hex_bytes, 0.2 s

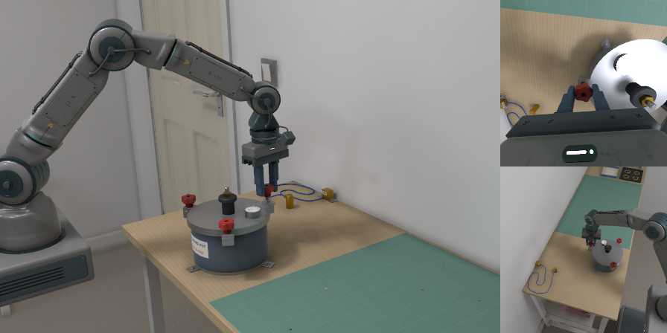R 15 493 1333, 0 100 0, -75 0 -66, 33. Camera 645, -2 31 95, 100 5 0

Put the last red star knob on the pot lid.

80A7F080D8008007FFC0F
